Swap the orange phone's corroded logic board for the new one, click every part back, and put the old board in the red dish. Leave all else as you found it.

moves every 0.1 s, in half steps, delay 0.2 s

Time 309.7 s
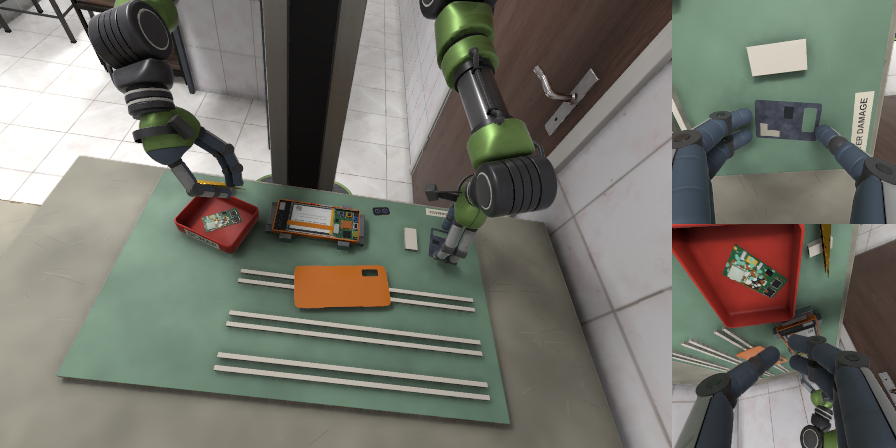C555 R465609341562578488532488594008t500487645i512512647m488512647e439548449 L569629333498600496531504595063t500541645i512461646m488461646e552546400

L500492502496520501500
hold
L500498502498506500500
hold
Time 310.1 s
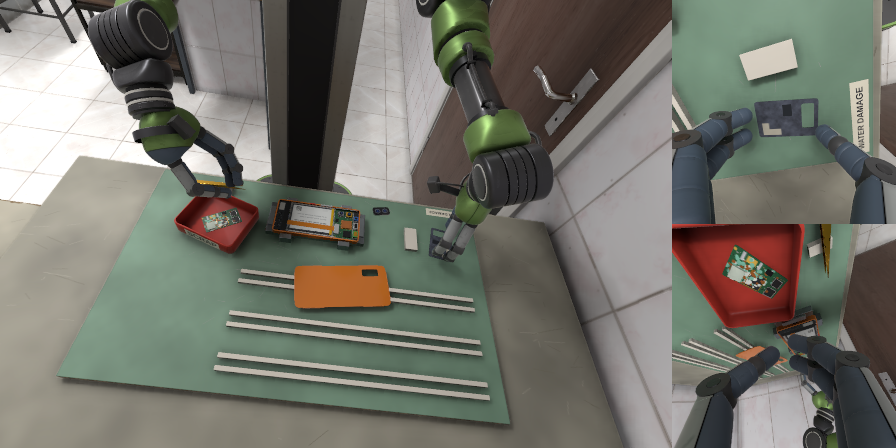C555 R465609341562578488532488594008t500487645i512512647m488512647e439548449 L569627333497600494543507590063t500541645i512461646m488461646e552547403

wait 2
L498498502500504500500t500492500i500508500m500508500
L498496502500510500500t500488500i500512500m500512500
L498496502500518500500t500495500i500503500m500504500
L500496502500526498500t500496499i500503500m500503500
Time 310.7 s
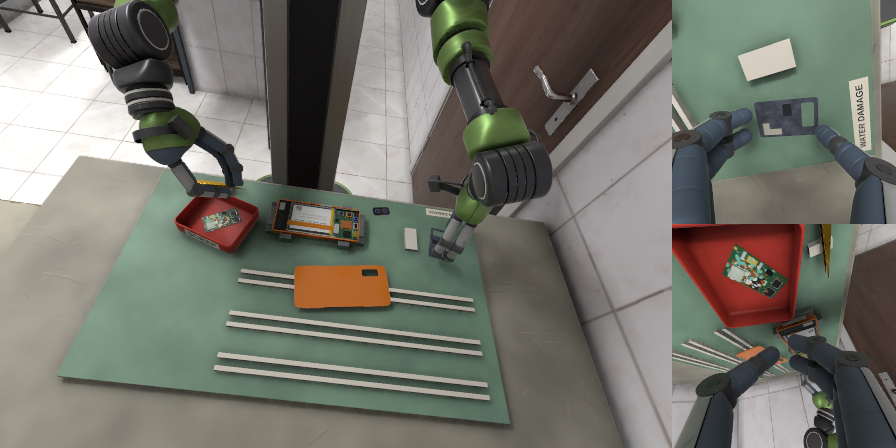C555 R465609340562578488532488594008t500487645i512512647m488512647e439548449 L569627333497600494544507589061t500540645i512462646m488462646e552547404

L500496502502536498500t500497500i500503500m500503500
L500494502502542498500t500497500i500502500m500502500
L498494502502546498500t500495499i500504499m500504499
L498494502500548498500t500498500i500503500m500503500
